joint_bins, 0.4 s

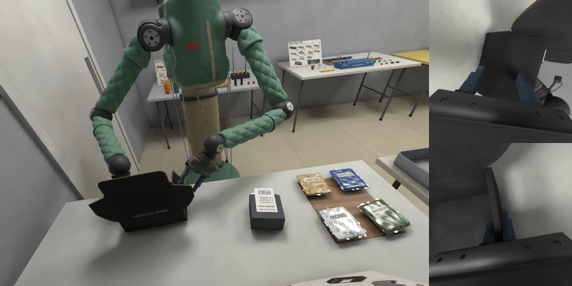R joints -5 47 -10 107 28 -59 30, 673 -507 27, 55 -6 -83, -11 -99 0, 10. L joints 38 16 -69 98 40 -47 73, 680 -243 104, 29 -71 -65, -7 -69 72, 66. Torso joints 844. Base. Camera 1259 -243 709, -79 19 -58, 28 96 -8

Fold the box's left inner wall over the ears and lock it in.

128 128 128 128 128 128 128 0 140 111 116 118 107 85 138 123 128 128 128 128
